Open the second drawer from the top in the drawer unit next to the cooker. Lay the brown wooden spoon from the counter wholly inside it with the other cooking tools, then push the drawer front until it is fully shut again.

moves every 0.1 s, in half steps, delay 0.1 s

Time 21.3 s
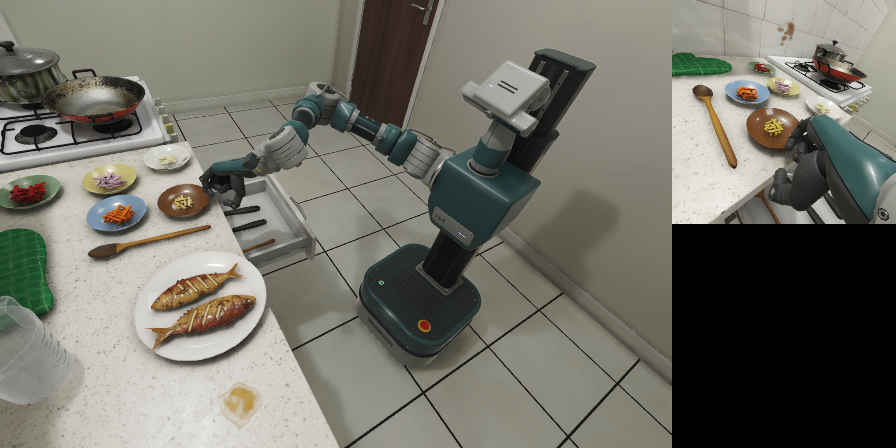C546 R445633390469591472413484546015t517525606i518568608m506543574r490540566l478539560e503607475

R467464430491536492500
R460474433491538494500l500500499
R453482438491538496500
R448490445490538500500
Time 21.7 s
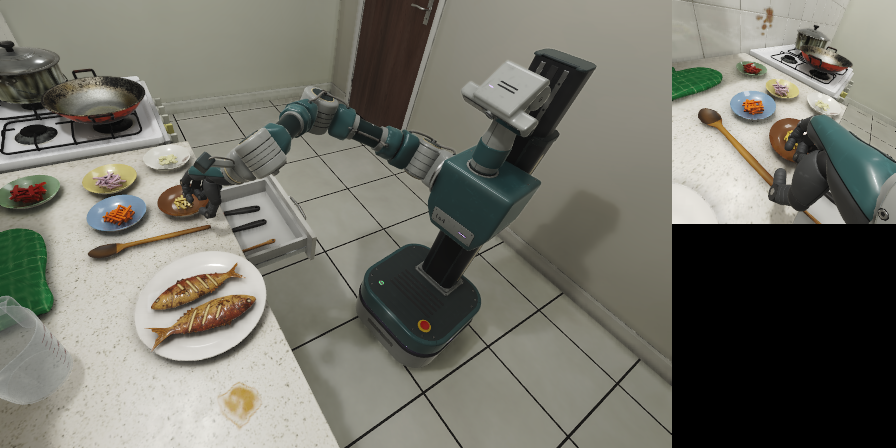C546 R436626374468591474430495571016t518525607i518568608m506543574r490540566l478539560e500599443

R443498450491538504500
R443504456491536504500
R449506468493530505500
R461506480495522507500
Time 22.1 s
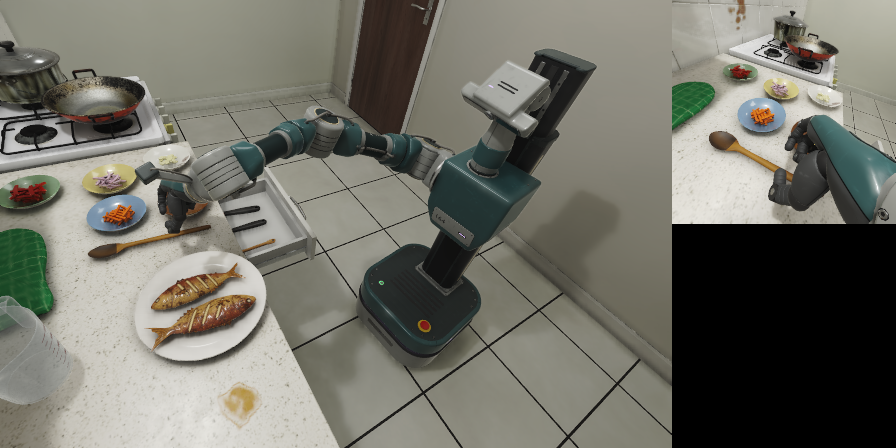C546 R425626365462590477448499585016t518525607i518568608m506543574r490540566l478539559e503600424

R479502492
hold
R501498504500500502500
hold
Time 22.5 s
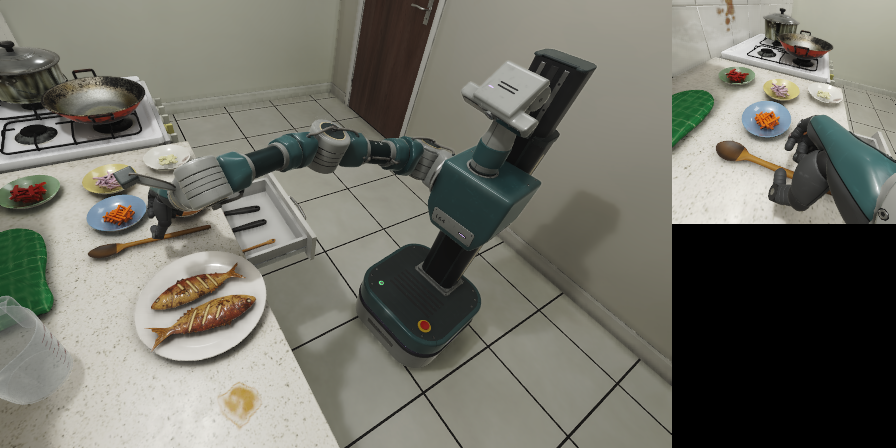C546 R421627363458588479454499589016t518525607i518568608m506543574r490540566l478539559e507603412

hold
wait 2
R504496501
hold
hold
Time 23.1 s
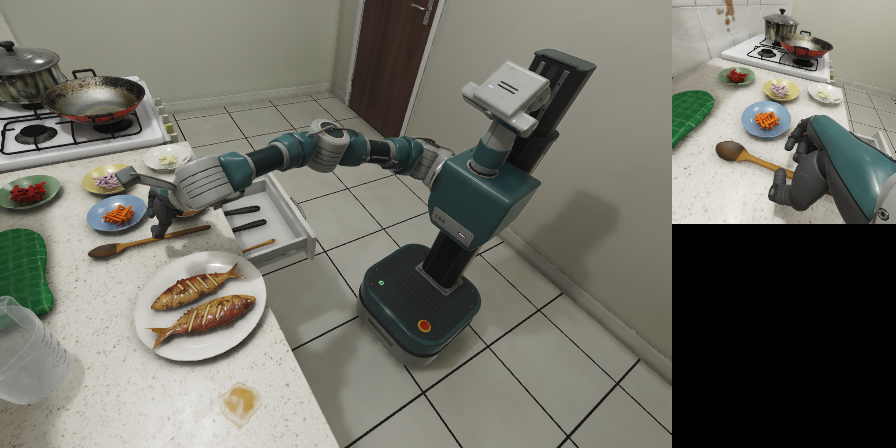C546 R421627363458588479454499589016t518525607i518568608m506543574r490540566l478539559e506603413

R504498501
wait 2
R500510500500502500500
R494528501
R490544498500502500500
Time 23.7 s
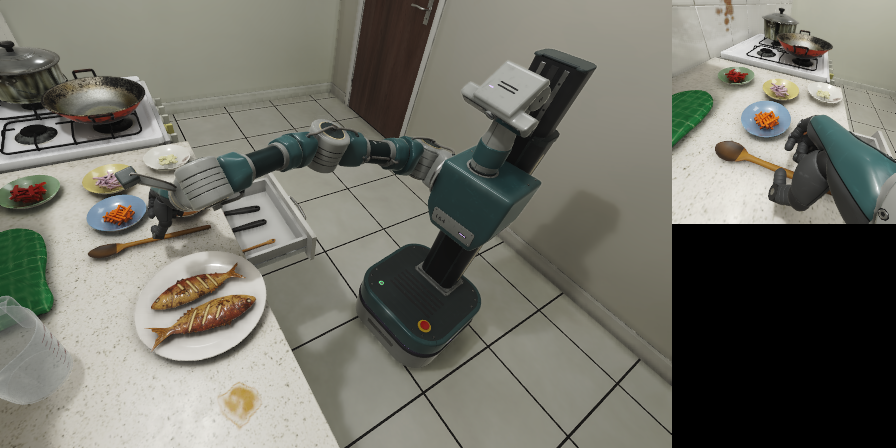C546 R421628363458588479455499589016t518525607i518568608m506543574r490540566l478539559e506603413

R490550498500504500500
R494544499
R498532500
R502522502
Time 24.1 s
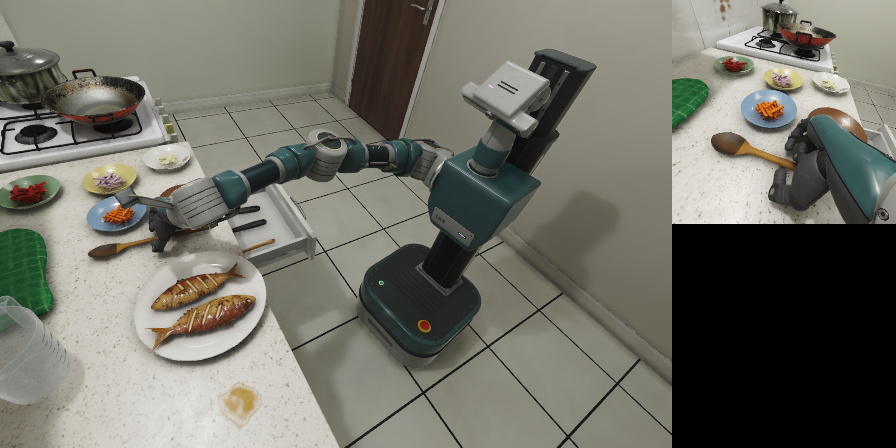C546 R418639363457588480456499590016t518525607i518568608m506543574r490540566l478539559e505609411

R504518501
R504512501
hold
Rt499500500
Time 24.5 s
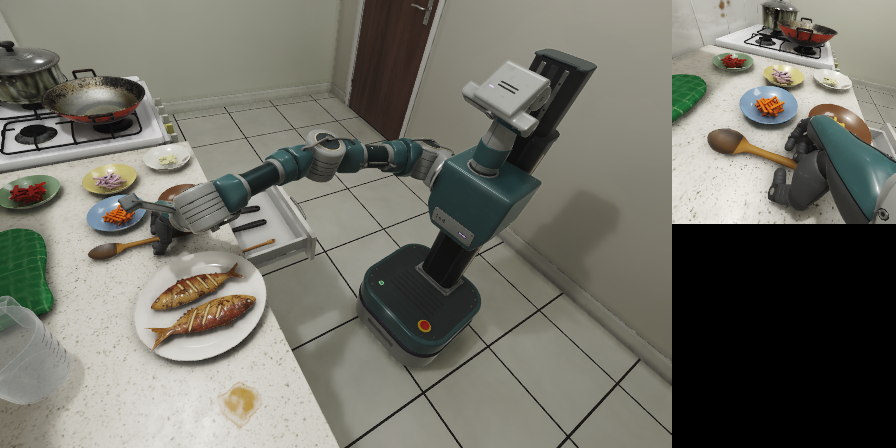C546 R418640363457588480456499590016t518525606i518568608m506543574r490540565l478539559e505609412

R502510498r500500502
Rt499501500i500499500
Rt499505500i500495500
hold
Ri500495500
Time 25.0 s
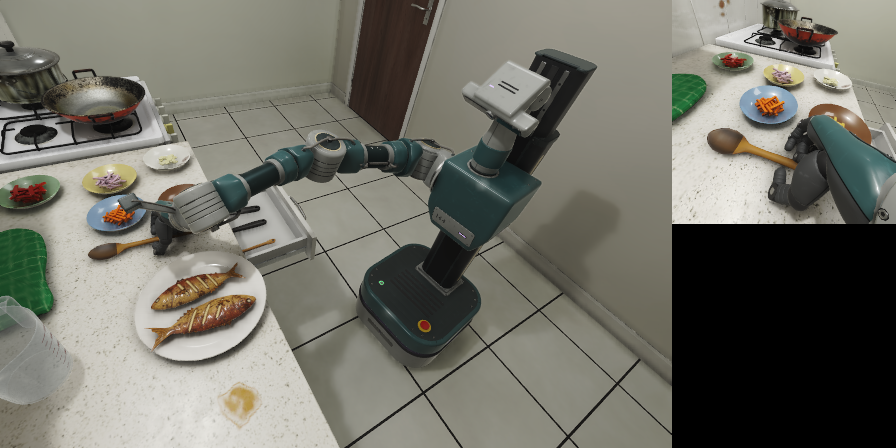C546 R418640363458588480456499590014t518526606i518567608m506543574r490540565l478539559e505609412

Ri501495500
Rt500502500i501495500
Rt500502500i501495500
Rt499503500i500496500
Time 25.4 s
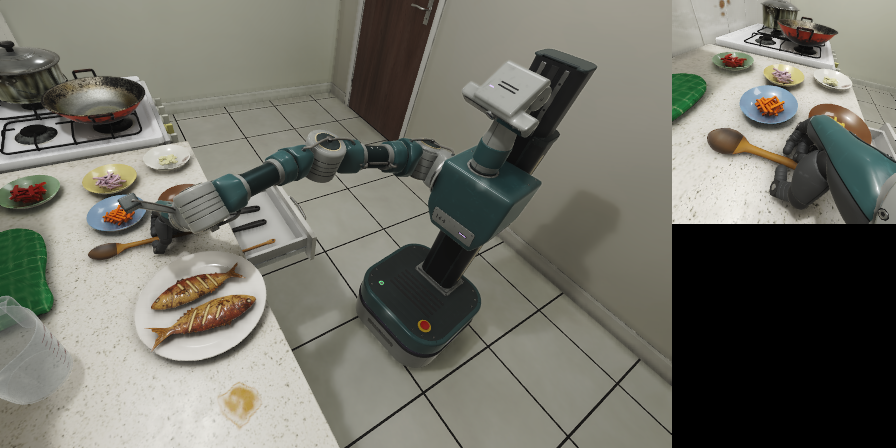C546 R418640363458588480456500590007t518530606i518560608m506543574r490540565l478539559e505609412

Ri500499500
Rt500508497i501493496m500500498r500501500l501500499
Rt501515492i503487491m500500497r500500498l501501497
Rt502518490i504484489m500500497r500500497
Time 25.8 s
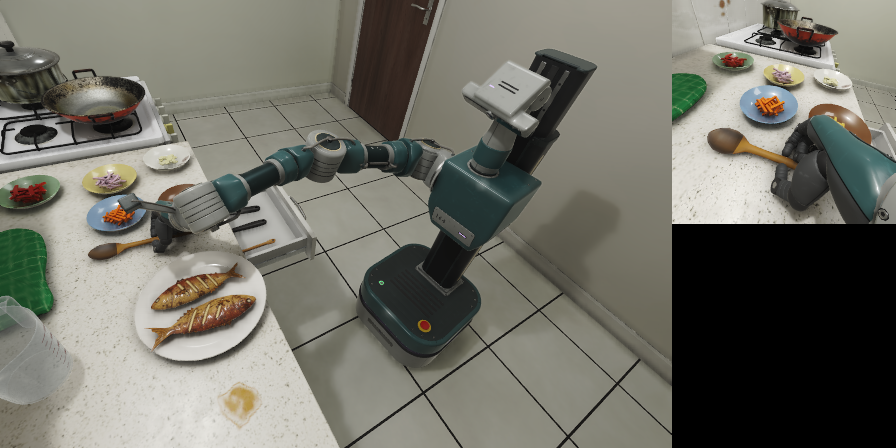C546 R418640363458588480456499590003t518532606i519557608m506543574r490540564l478539559e505609412

Rt502516492i503487492m500500497r500500497
Rt501517491i503486492m500500497r500500497l500500498
Rt501515492i503486493m500500497l500500498
Ri503487493m500500497r500500497l500501498
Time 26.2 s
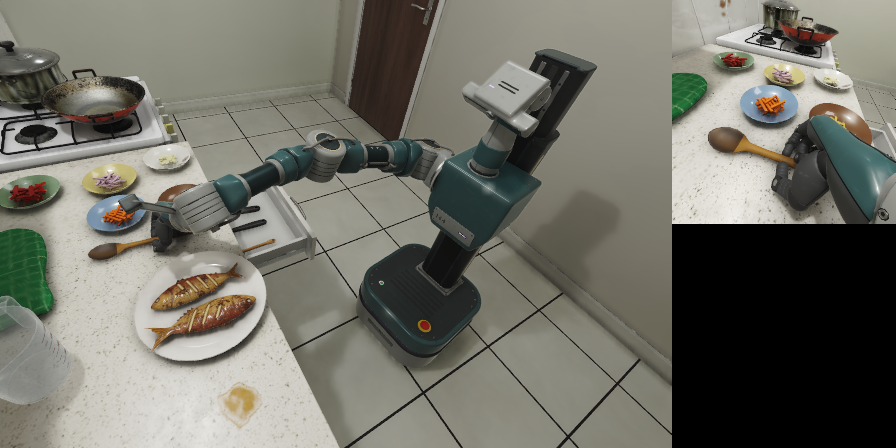C546 R419640363458588480456500590000t518534606i519556606m506543569r490541560l479540555e505609412

Rt501513493i503488494m500500497l501501498
Rt501512494m500500497r500501497l500501498
R502502502t502518490i504483490m500500497l500501498
R502492502t502518489i504482489
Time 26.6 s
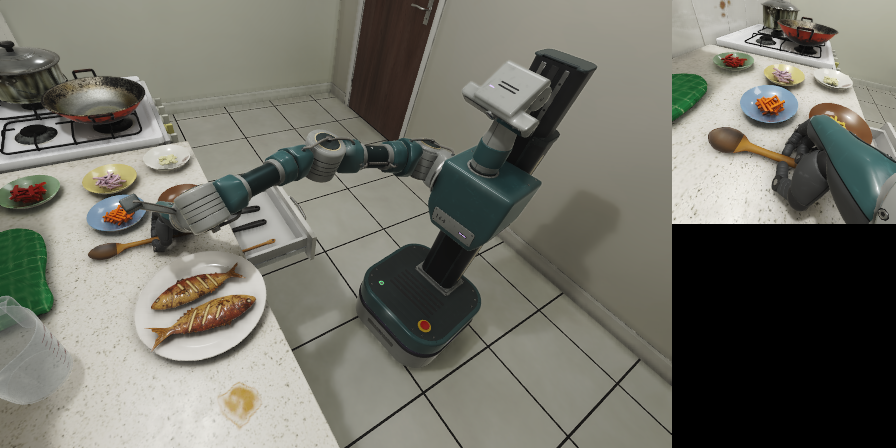C546 R419640363457588480456499590000t518534606i519556607m506544566r490541558l479541553e505609412

R502484502t502519489m500501498r499501499l500501498
R504474503i504483489
R506456509t501514491i503487492m500501498r499501499
R507440518t500510494i502491495m500501498r500501498
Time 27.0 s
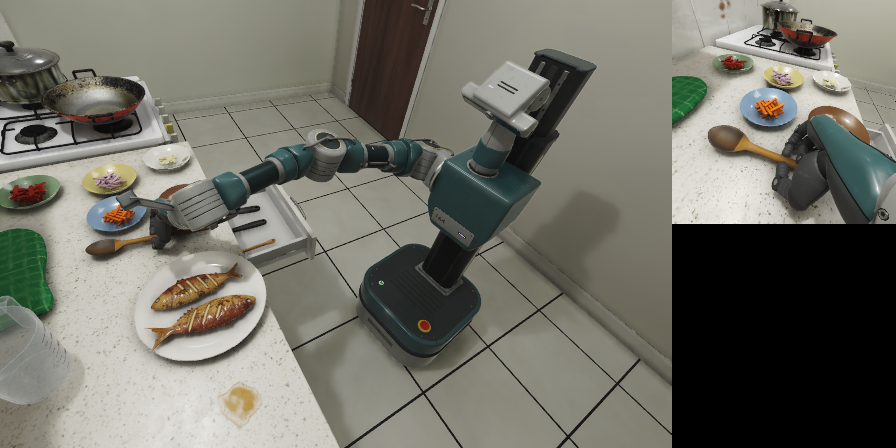C546 R418638363458588480456499590001t518534607i519555607m506544563r490542556l478542551e505608412

R507426536500498502500t500508495i501493496m500501499r500501499
R512418553
R514422574500498502500i501492496
R516434583
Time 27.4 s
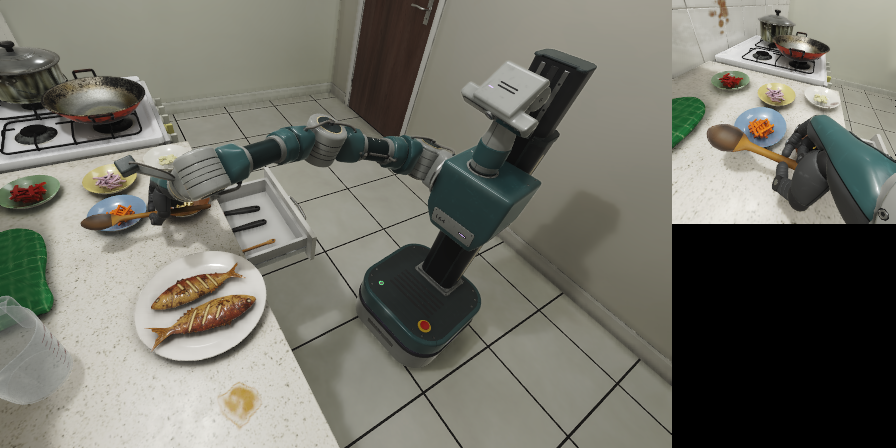C546 R420622372457588479455499589002t518534607i519556607m506545562r490543555l478542550e504598424

R518448593500496500500t501509495
R521458598498496500500t501508495
R529474602498496502500m500500501
R538492599500496502500t501510494i502491495
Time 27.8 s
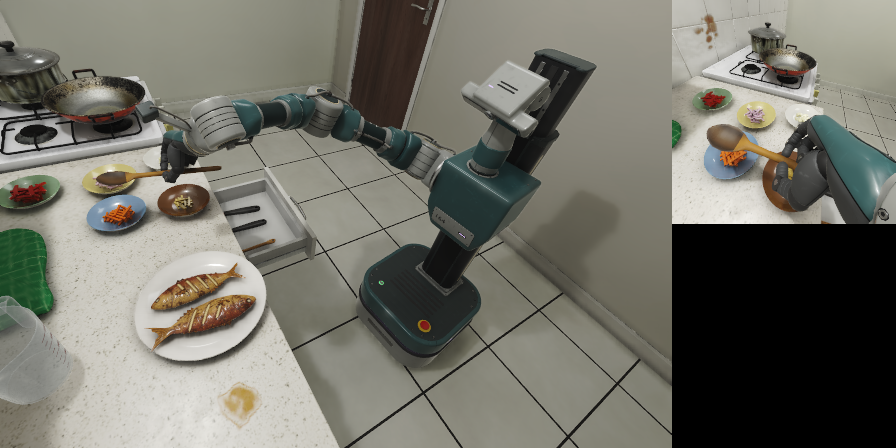C546 R423612389457587478453499588002t518534607i519556607m506545562r490543555l478542550e502595442

R547512595500496500500t501512493i502489494
R552528588500496500500t501514491i503487492
R557544581500496500500t501516489i502485490
R561552573500496500500t502518488i502484489
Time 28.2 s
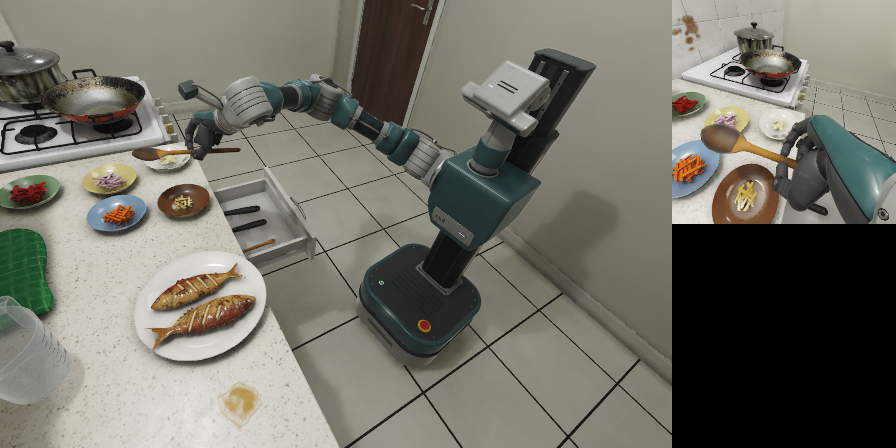C546 R432614409456587476451499587001t518534607i521555607m506545563r490543555l478542550e503599467

R562558567500496500500t502520487i503484490
R561562561500496500500
R562568557500496500500
R564570556500496500500
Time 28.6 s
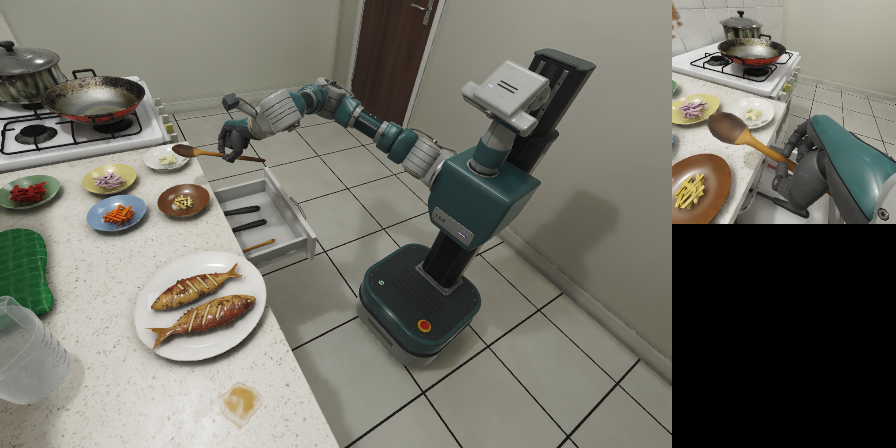C546 R444626424456586474448499586001t518534607i519555607m506545563r490543555l478542550e508609487

R563570551
R560568547500498500500
R550558538500496500500
R537544528t502517488i503486492
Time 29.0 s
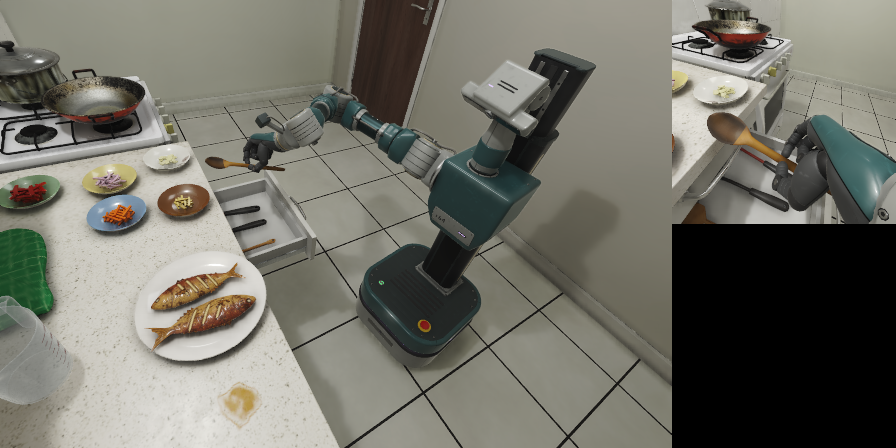C546 R457640435456585473447499584001t518534607i519555607m506545563r490543555l478542550e516619502

R522524514t501514490i502489494m500500499
R509508504t500510493i501493497
Rt500509494i501494497
hold
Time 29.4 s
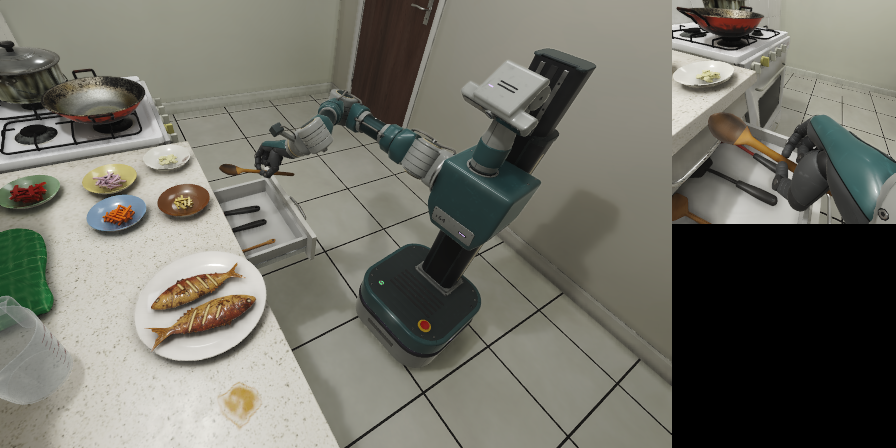C546 R462647439456585472445499584001t518534607i519555607m506545562r490543555l478542550e520623507

hold
hold
R507518497505498493500
R511538494511496484500
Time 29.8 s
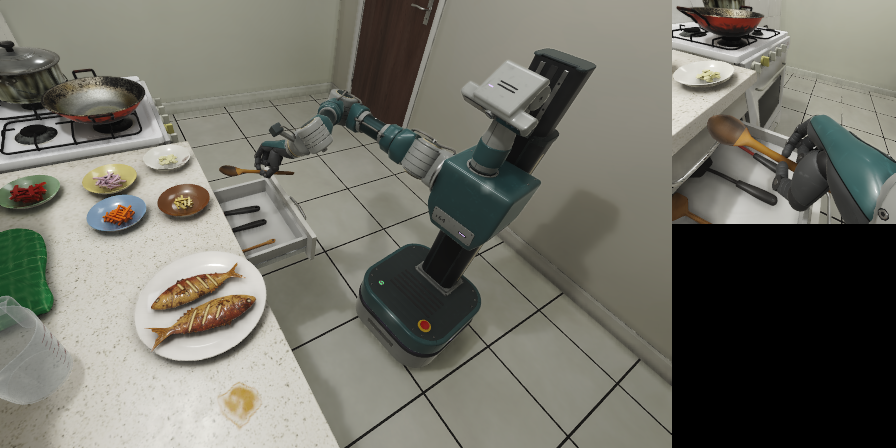C546 R462647438456586472445499584001t518534607i519555607m506545562r490543555l478542550e520623507

R511556488515494476500
R506564481517492475500
R496566471518492473500e469480461
R484562466517492475500
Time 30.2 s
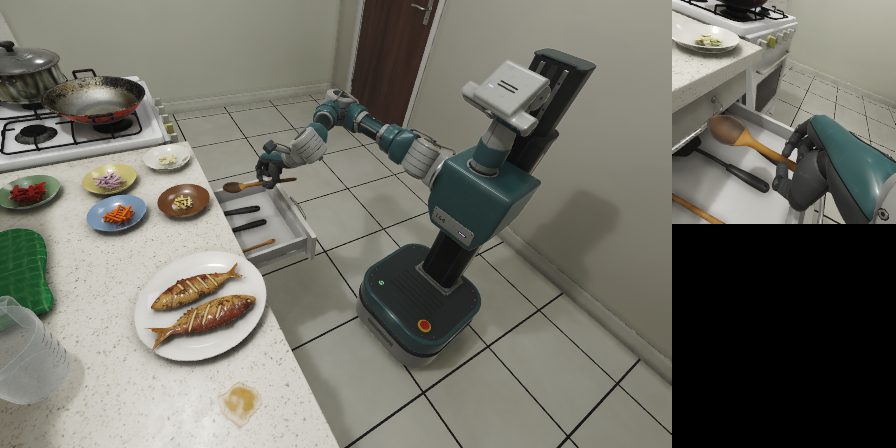C546 R463660436473594481441499581001t518534607i519555607m506545562r490543555l478542550e515621501

R475554460516494479500t501510493i502492496m500500501
R470554457513496484500t501509494i501493497
R468552457508496491500t501511493i502491496
R469552459t501513491i502489494
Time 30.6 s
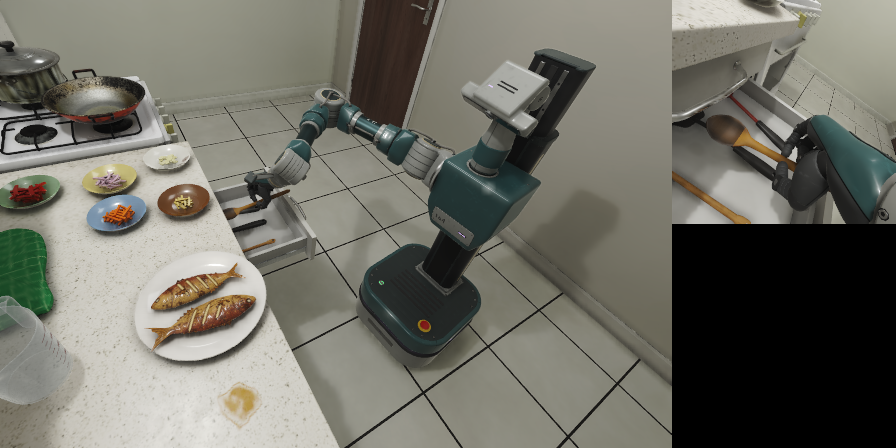C546 R459671428487599490438500579001t518534607i519556607m506545563r490543555l478542550e508618491

R473554460497498504500t501515490i502487493
R475556462492500509500t501517488i502486491
R482558468489504512500t502519487i504484490
R489556473489508514500t502520486i503483489
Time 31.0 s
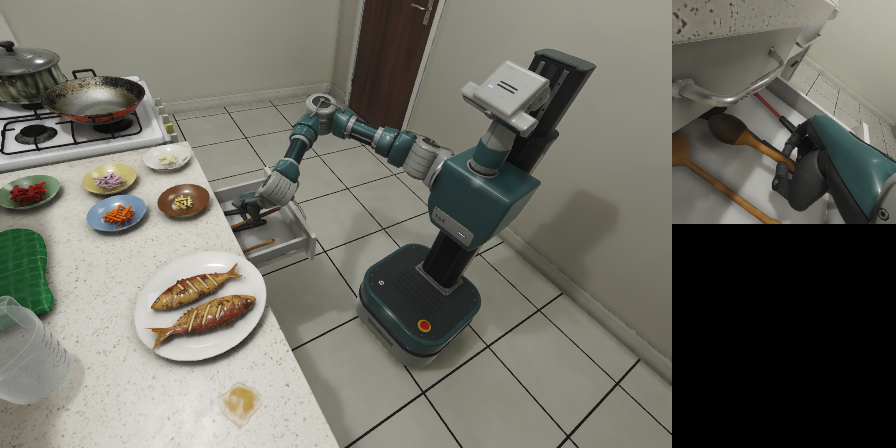C546 R452684419485598488437500578001t518534607i519555607m506545563r490543555l478542550e502621480

R496544481491508513500t502518487i503485491e490510478
R500532490492506511500t501514490i502489494m500500499
R502522492494506509500t500510493i501493497
R503522494495506507500t500509493i501494497
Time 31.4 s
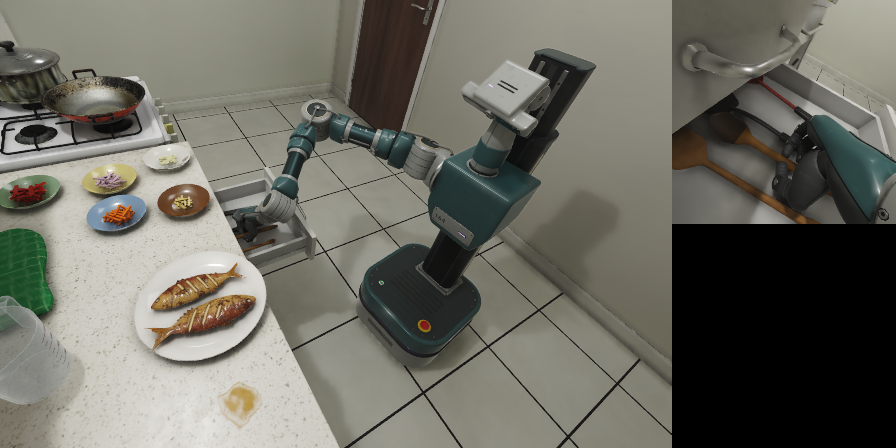C546 R450692415477596484441500581001t518534607i519555607m506545563r490543555l478542550e501622477

R501514496
hold
Rt501510493i501490495m500500501
Rt502512492i502488494
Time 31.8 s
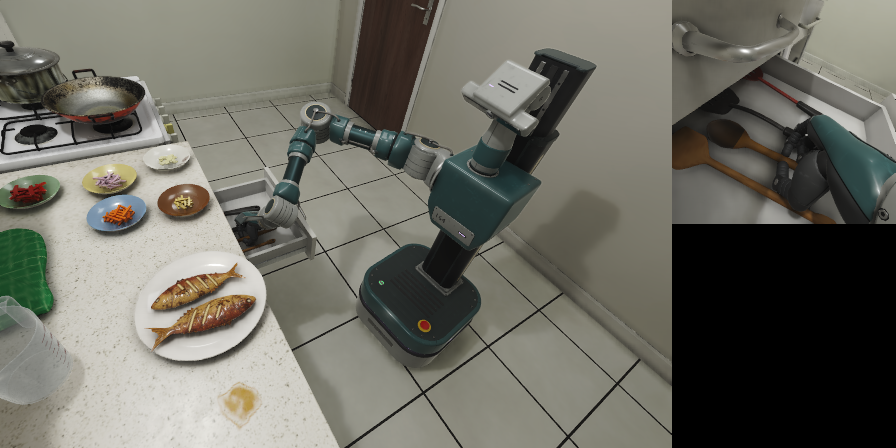C546 R450695415473595482443500582001t518535606i519556608m506545562r490543555l478542550e501623476

Rt502514491i503486493
Rt501512494i502489495
R502500500t501504498i501496499
R502498500t500499500i500501500
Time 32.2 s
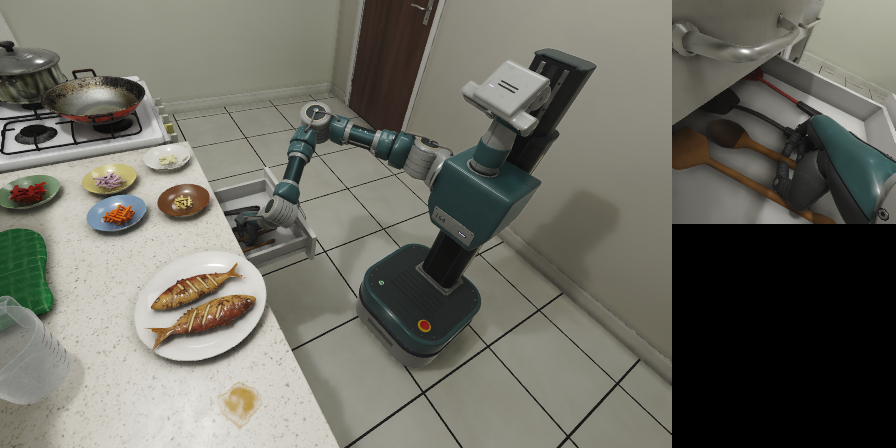C546 R450695415473595482443500582001t518535606i519556608m506545563r490543555l478542550e501623477

Rt500499500
Rt500498500i500502500
Rt500497500i499503500
Rt500494500i499508500m500499501r500499501l500499501
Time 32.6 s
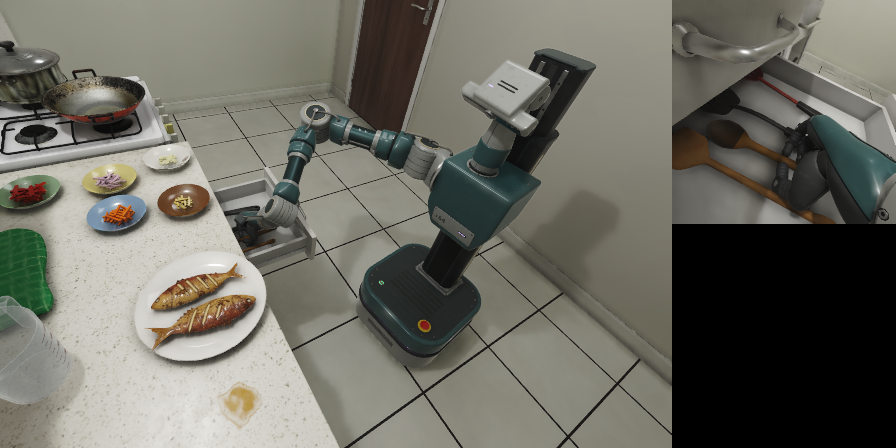C546 R450695415474595482443500582004t518533606i519558608m506545563r490543555l478542550e501623477

Rt499493500i498512499m500499505r500497503l501497503
R502496500i499509500m500500506r500499505l500499504
R502488500i500504500m500500506r500499504l501498504
R502476500m500500506r500499507l501499505
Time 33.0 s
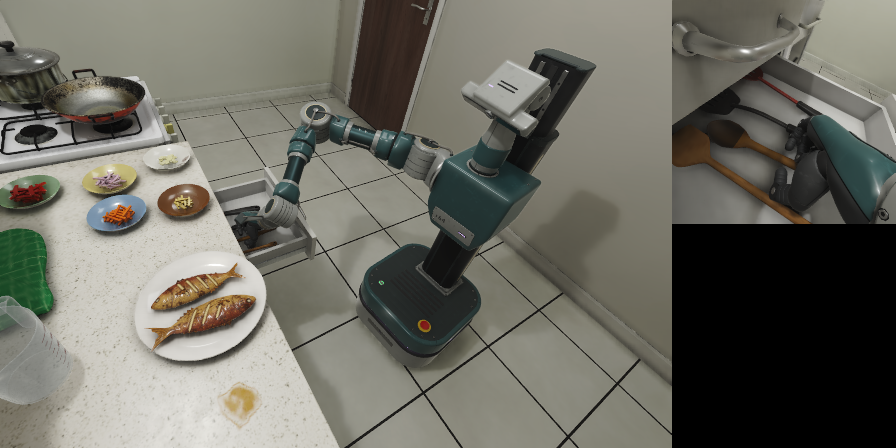C546 R450695415474595482443500582016t517526606i517569607m506545568r490541559l478540554e501623477

R502458498500496500500i500499500m500499505r500499505l501499504
R504442499502492502500r500500504l500500503
R508430500501480504500r500500502
R512428500501470504500m500500501l500500501
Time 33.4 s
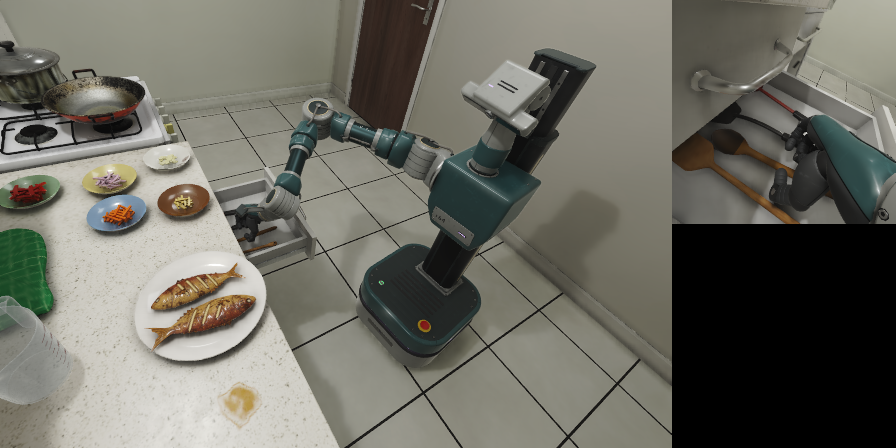C546 R451685415474595481440499580016t517525606i517568607m506544573r490540565l479539558e502621479

R514442501503464505500
R515462499503462507500
R515480499503460507500
R515488499503460507500
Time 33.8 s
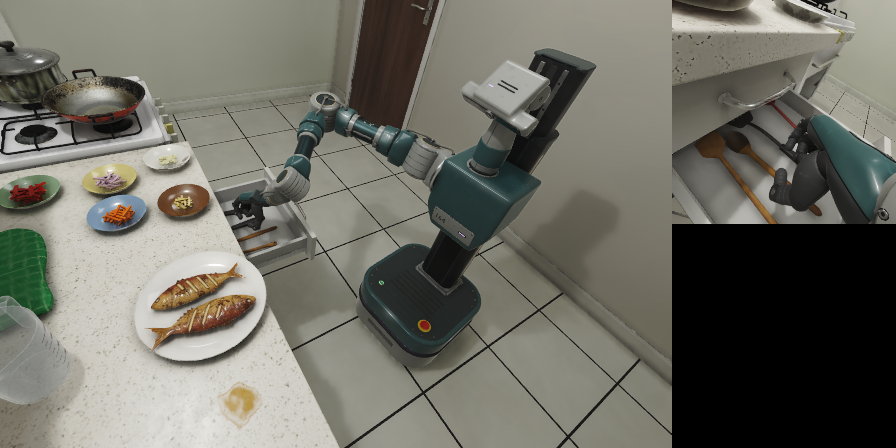C546 R453675415475594476421495562016t517525606i517568607m506544574r490540566l478539559e506620488

R516494499501462506500
R518496500501462506500
R520498502502462509500
R520496502502462509500
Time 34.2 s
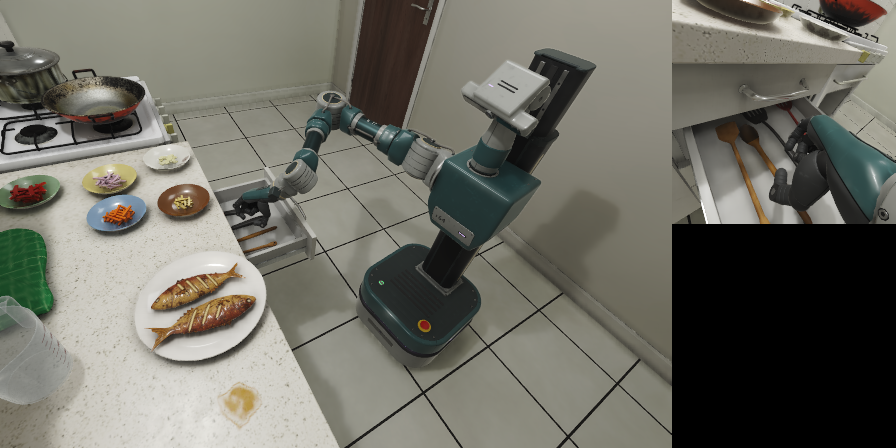C546 R457674414478593471407489534016t517525606i517568607m506544574r490540566l478539559e513623499

R522496502500462510500
R526494505500462512500
R529494506500462512500
R531494506499464514500
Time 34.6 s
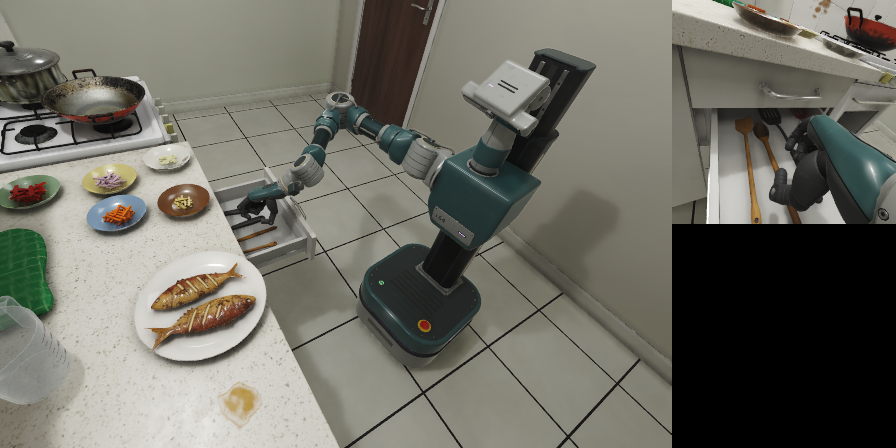C546 R462673415479592466402481507016t517525606i517568607m506544574r490540566l478539559e522627509

R533492509499464516500
R535490511499464516500e559528542
R537488511497466516500e563534543
R539490510497466518500e565532541
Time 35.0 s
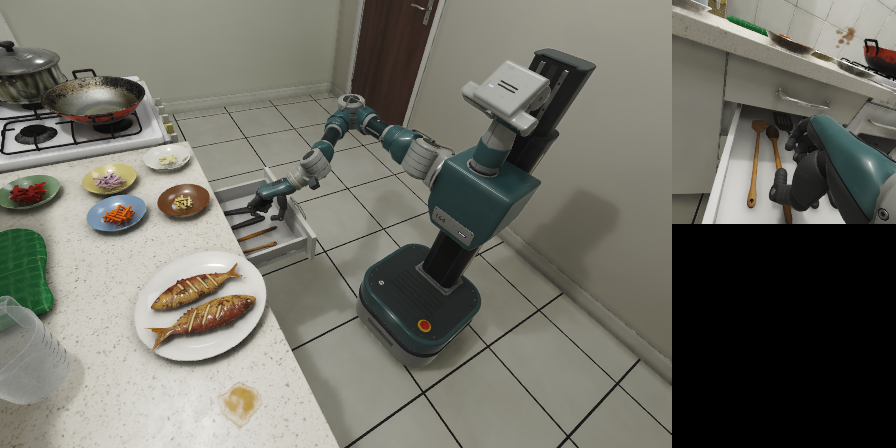C546 R468671417478590462406471485016t517525606i517568607m506544574r490540566l478539559e530630516

R540488512496466520500e568524538
R542488514496466520500e570514536
R544488515496466520500e569508532
R546492515496466520500
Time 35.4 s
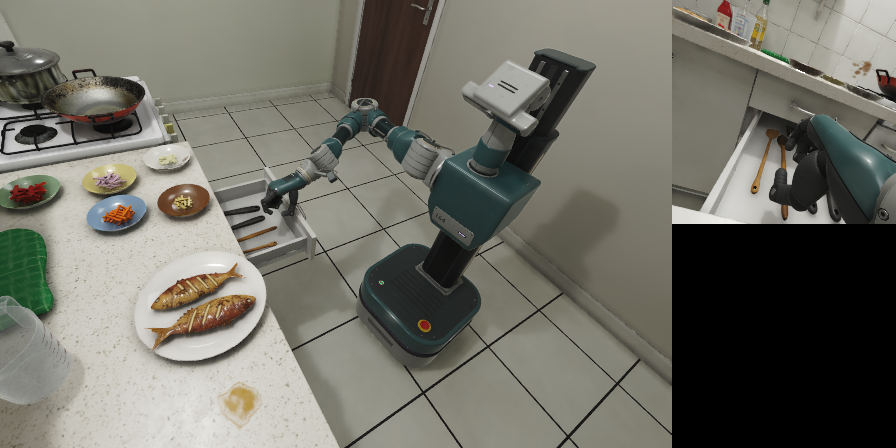C546 R478669420476585453419456461016t517525606i517568607m506544574r490540566l478539559e547636525

R548494516496468520500
R550498514496468520500
R552502514496466522500
R554508515496466522500
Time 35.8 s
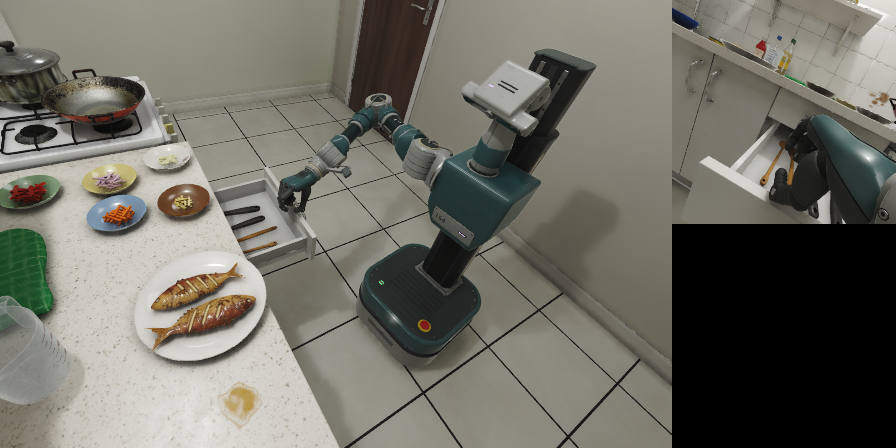C546 R486668422476581447435446447016t517525606i517568607m506544574r490540566l478539559e557633529

R558518514498468520500
R565526511498468520500
R574542508500468522500
R580556510500468522500
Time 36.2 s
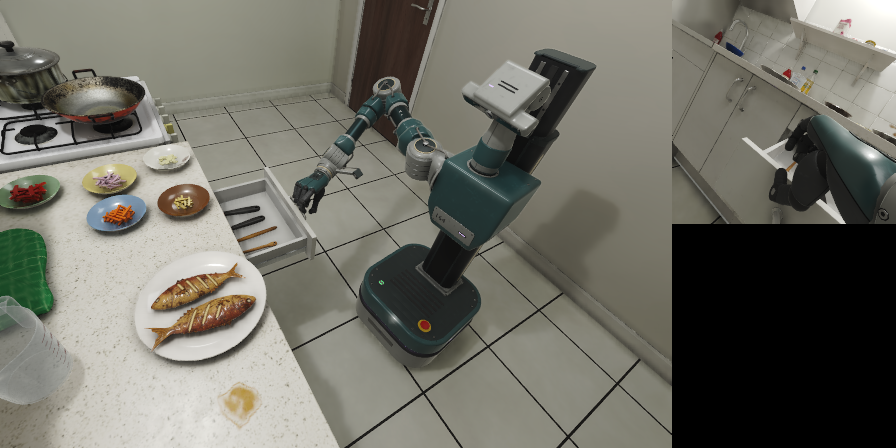C546 R499672425476577440458436435016t517525606i517568607m506544574r490540566l478539559e562618530

R576566505500470520500
R565570501500472518500
R534558490502480513500
R507542485501488506500
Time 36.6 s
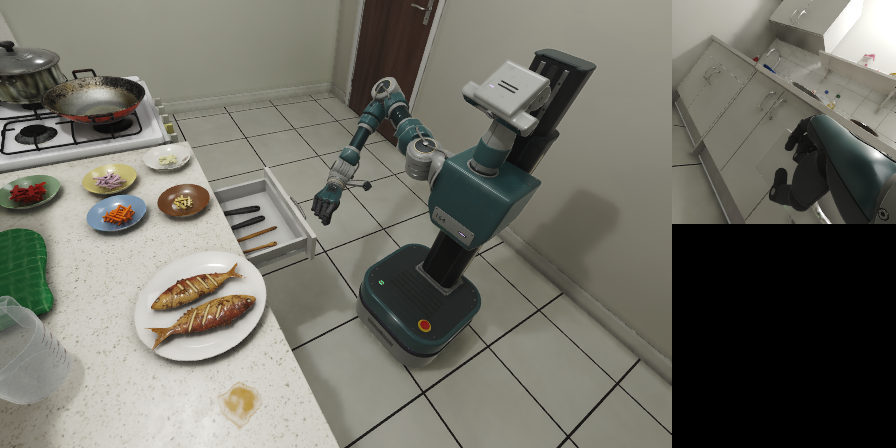C546 R514685426478573436482432429016t517525606i517568607m506544574r490540566l478539559e562619530

R496522487502494502500
hold
hold
hold
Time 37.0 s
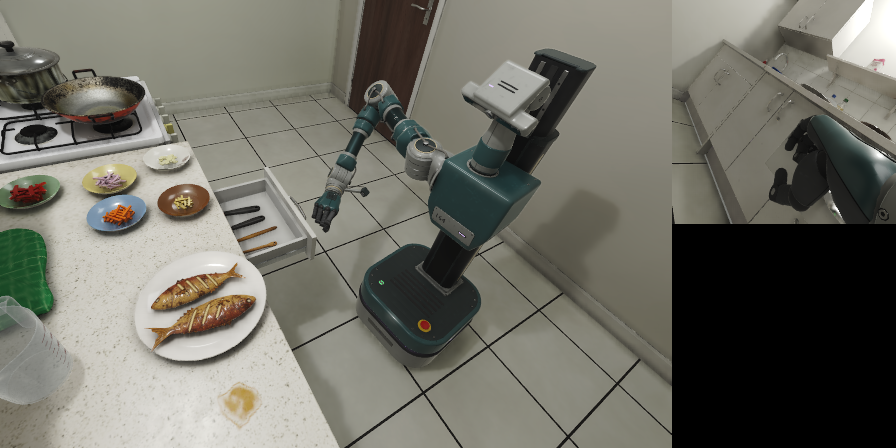C546 R513689424479573435486432428016t517525606i517568607m506544574r490540566l478539559e557622529

hold
hold
R498500500
hold
R498500498
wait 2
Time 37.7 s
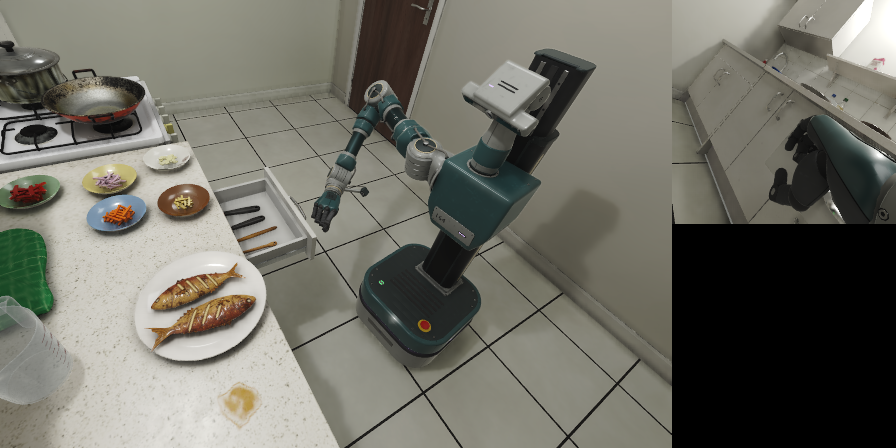C546 R513690424479573435485432428016t517525606i517568607m506544574r490540566l478539559e557622529

R487500491
R475500483
R464500477
R458500475
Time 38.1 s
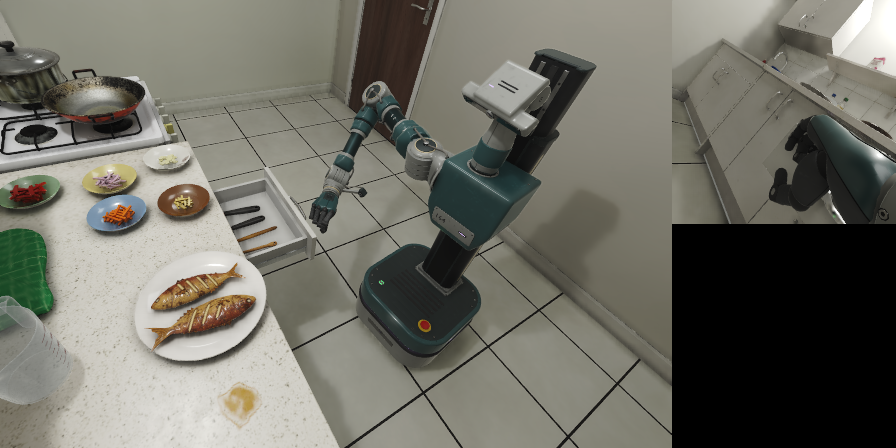C546 R510690422479573435486432428016t517525606i517568607m506544574r490540566l478539559e554623528

R449500470
R436500461e443524479
R420500452l500501501
R412500448l500501502
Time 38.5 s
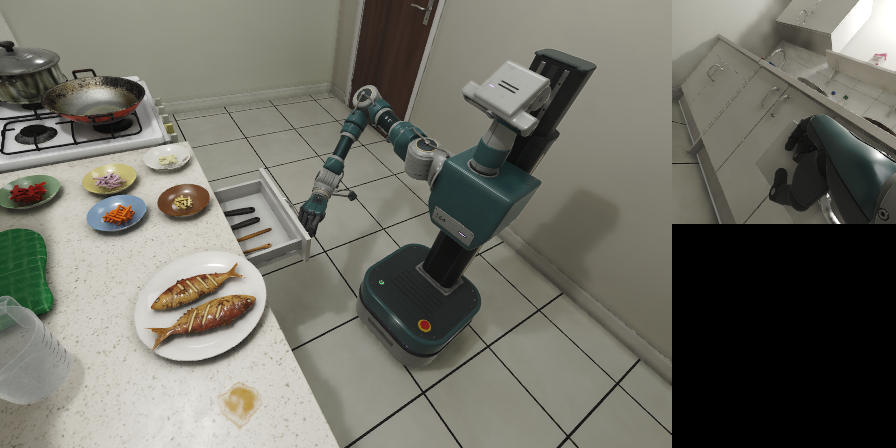C546 R500690416478573435486432428016t517525606i517568607m506544574r490540566l479539558e545627524

R409502445
R409502445
R411500446
R413500446
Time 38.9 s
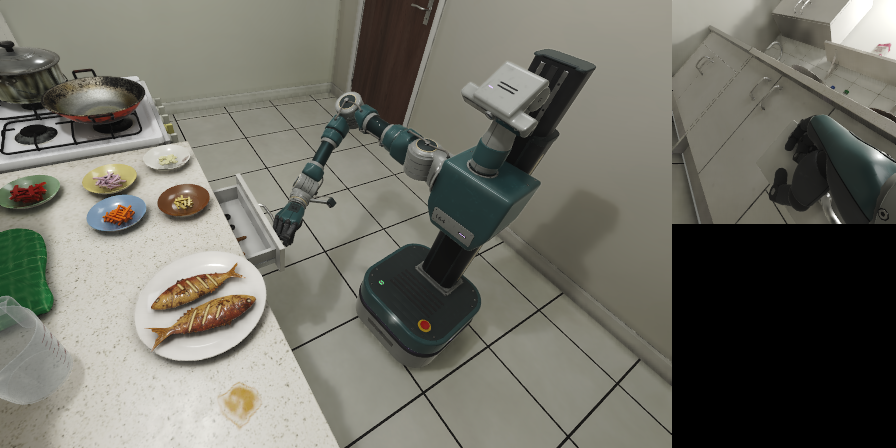C546 R480690404479573435486432428016t517525606i517568607m506544574r490540566l479539560e525630512

R413500446e431502435
R414500448e436498430
R422500452
R436500461
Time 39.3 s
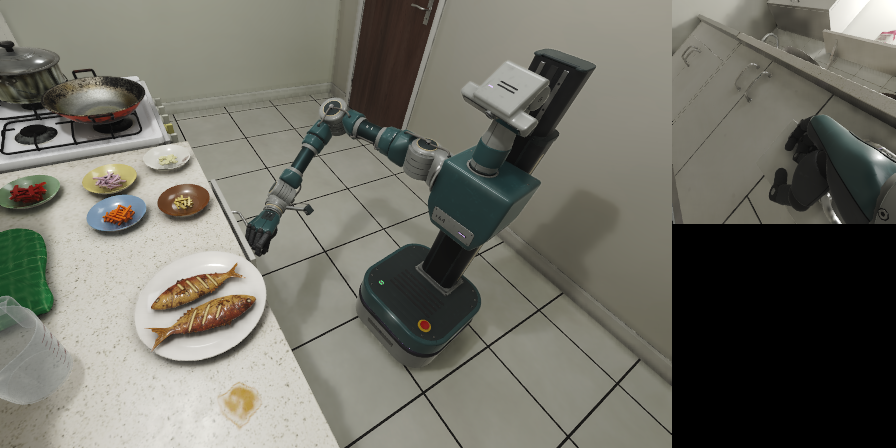C546 R464690395479573435485432428016t517525606i517568607m506544574r490540566l479539560e515631502

R453500470
R465500479l500500501
R471500482
R473500482
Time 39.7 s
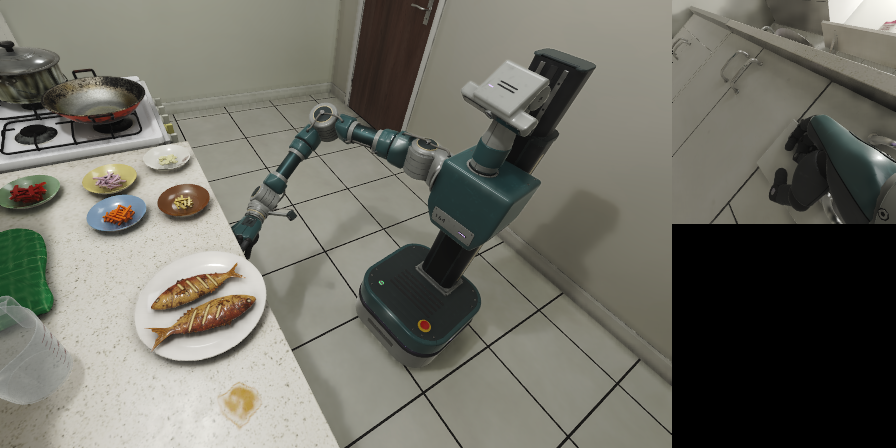C546 R453690388479573435485432428016t517525606i517568607m506544574r490540566l479539560e508631492

R475500483
R480498486l500500499
R489498492
hold
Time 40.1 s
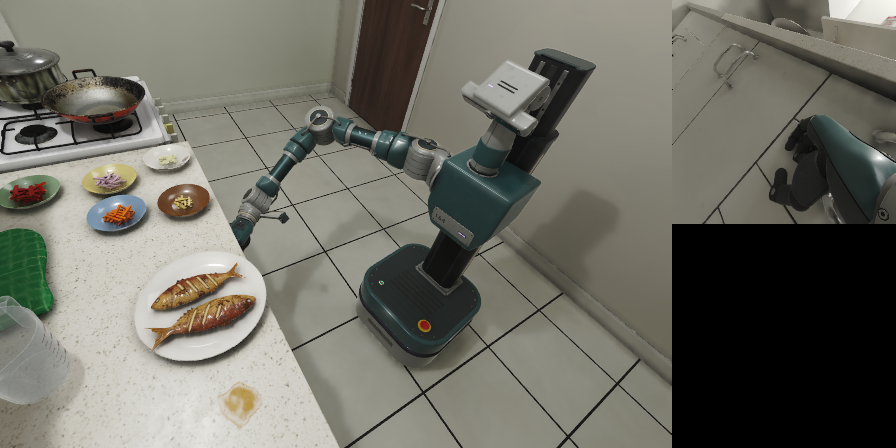C546 R448690385479573435485432428016t517525606i517568607m506544574r490540566l479539560e506631487

R494500497
Rr500501501
R496498499502498498500l499500502
R511496508
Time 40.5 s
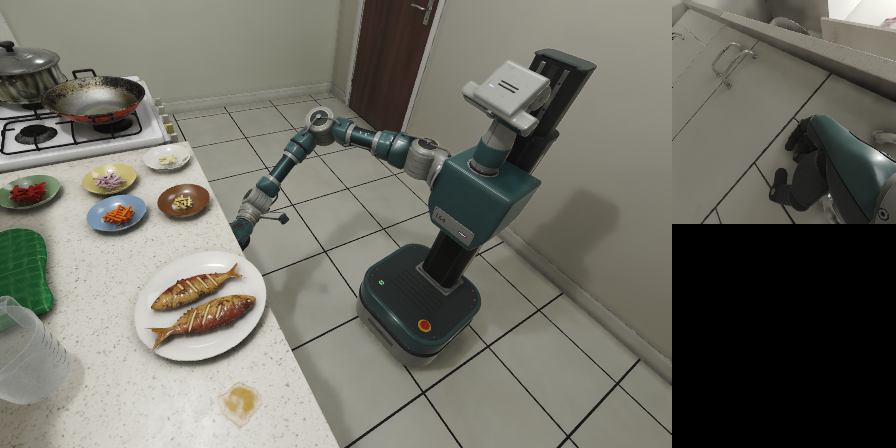C546 R448690385477572435485431429016t517525606i517568607m506544574r490540565l479539559e506632487

R529490518l499501502
R559478532
R577466544l501500500
R581456546l501500499
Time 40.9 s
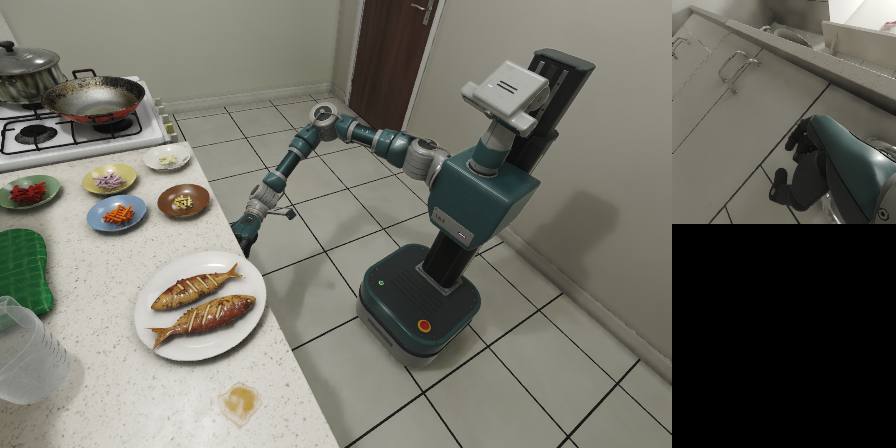C546 R455687390478573435485432428016t517525606i517568607m506544574r490540566l478539561e509631493

R575454545
R557460532
R539470520
R521484508
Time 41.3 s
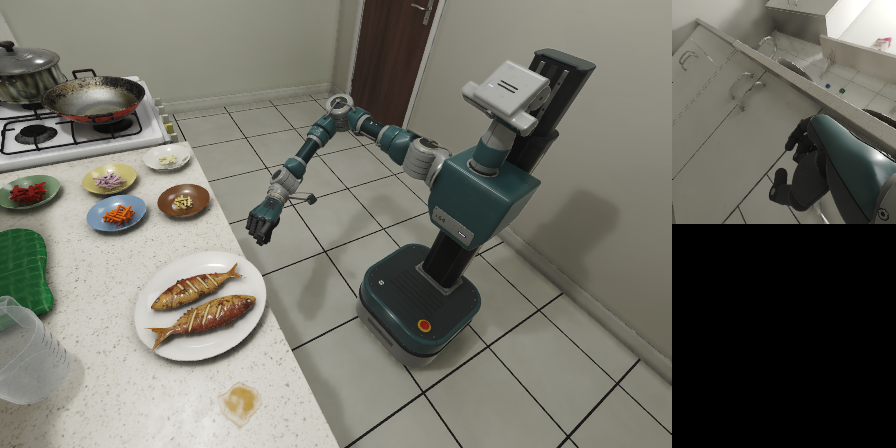C546 R469678398478573436485432428016t517525606i517568607m506544574r490540566l479539560e523629510

hold
hold
hold
hold
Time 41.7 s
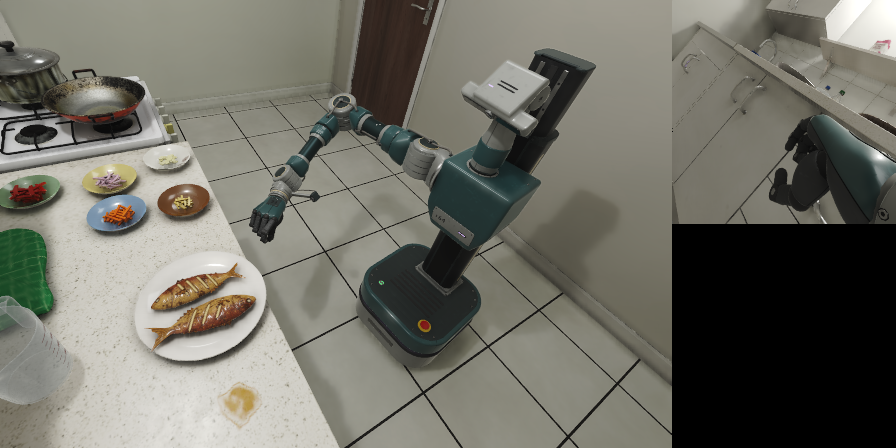C546 R470677399479573435485432428016t517525606i517568607m506544574r490540566l479539560e524629511

hold
hold
R502498500
hold
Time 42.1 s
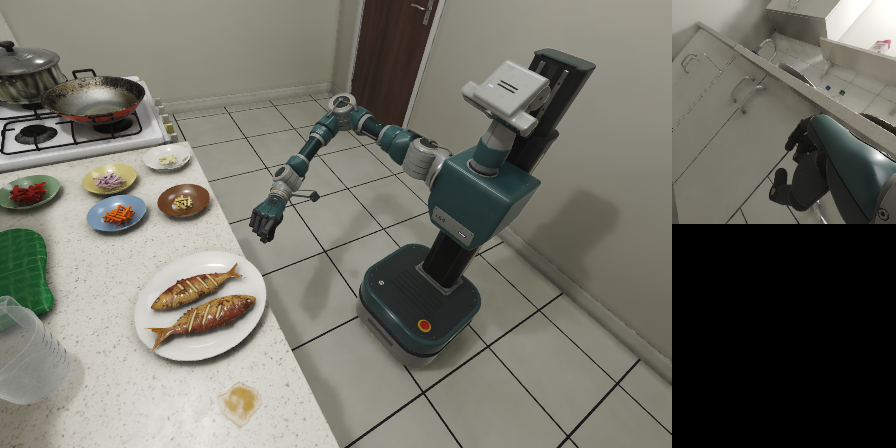C546 R470677399479573435486432428016t517525606i517568607m506544574r490540566l479539560e524629510

hold
hold
hold
hold
